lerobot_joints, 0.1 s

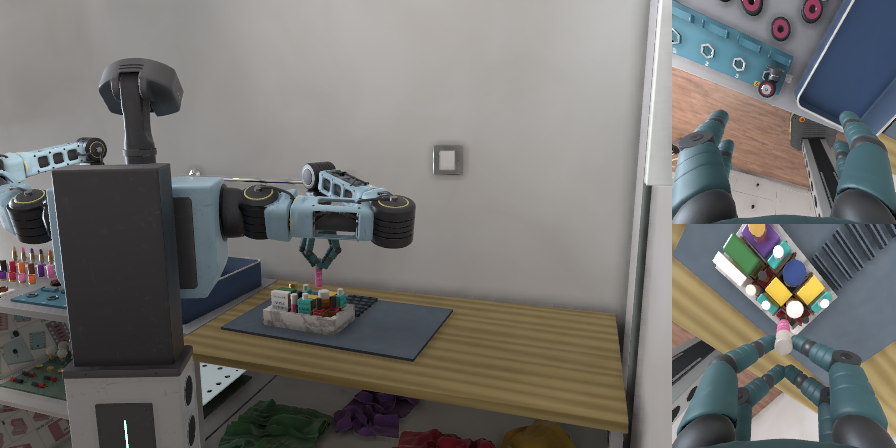R joints 114 104 -101 139 96 -101 108, 296 -351 194, 0 1 -100, 33 -95 -1, 12, tips 19 -14 130, 19 14 130, -19 6 129, -19 -5 129. L joints 111 53 -99 89 -78 97 -54, 508 285 254, 0 0 -100, 0 -100 0, 112, tips 19 66 131, 19 -66 131, -19 -66 131, -19 66 131. Torso joints 660. Base. Camera -1180 -402 599, 98 1 -20, 0 -100 -2
{"right_j1.pos": 113.7, "right_j2.pos": 103.5, "right_j3.pos": -100.9, "right_j4.pos": 139.4, "right_j5.pos": 96.0, "right_j6.pos": -101.4, "right_j7.pos": 108.0, "right_grip.pos": 11, "right_thumb_x.pos": 18.6, "right_thumb_y.pos": -14.1, "right_thumb_z.pos": 130.5, "right_index_x.pos": 18.6, "right_index_y.pos": 13.8, "right_index_z.pos": 130.4, "right_middle_x.pos": -18.6, "right_middle_y.pos": 6.4, "right_middle_z.pos": 128.7, "right_ring_x.pos": -18.6, "right_ring_y.pos": -5.0, "right_ring_z.pos": 128.9, "left_j1.pos": 110.7, "left_j2.pos": 53.2, "left_j3.pos": -99.4, "left_j4.pos": 89.0, "left_j5.pos": -77.7, "left_j6.pos": 97.5, "left_j7.pos": -54.4, "left_grip.pos": 100, "left_thumb_x.pos": 18.6, "left_thumb_y.pos": 66.1, "left_thumb_z.pos": 131.0, "left_index_x.pos": 18.6, "left_index_y.pos": -66.1, "left_index_z.pos": 131.0, "left_middle_x.pos": -18.6, "left_middle_y.pos": -66.1, "left_middle_z.pos": 131.0, "left_ring_x.pos": -18.6, "left_ring_y.pos": 66.1, "left_ring_z.pos": 131.0, "t1.pos": 660.2, "forward.pos": 0.0, "left.pos": 0.0, "turn_left.pos": 0.0}

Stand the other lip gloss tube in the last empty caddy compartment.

{"right_j1.pos": 111.3, "right_j2.pos": 109.9, "right_j3.pos": -104.0, "right_j4.pos": 140.4, "right_j5.pos": 90.0, "right_j6.pos": -99.4, "right_j7.pos": 103.8, "right_grip.pos": 0, "right_thumb_x.pos": 18.6, "right_thumb_y.pos": -3.5, "right_thumb_z.pos": 126.6, "right_index_x.pos": 18.6, "right_index_y.pos": -2.0, "right_index_z.pos": 123.7, "right_middle_x.pos": -18.6, "right_middle_y.pos": -4.3, "right_middle_z.pos": 123.7, "right_ring_x.pos": -18.6, "right_ring_y.pos": 5.6, "right_ring_z.pos": 123.8, "left_j1.pos": 110.6, "left_j2.pos": 53.2, "left_j3.pos": -99.4, "left_j4.pos": 89.0, "left_j5.pos": -77.8, "left_j6.pos": 97.4, "left_j7.pos": -54.4, "left_grip.pos": 100, "left_thumb_x.pos": 18.6, "left_thumb_y.pos": 66.1, "left_thumb_z.pos": 131.0, "left_index_x.pos": 18.6, "left_index_y.pos": -66.1, "left_index_z.pos": 131.0, "left_middle_x.pos": -18.6, "left_middle_y.pos": -66.1, "left_middle_z.pos": 131.0, "left_ring_x.pos": -18.6, "left_ring_y.pos": 66.1, "left_ring_z.pos": 131.0, "t1.pos": 660.8, "forward.pos": 0.0, "left.pos": -0.1, "turn_left.pos": 0.0}
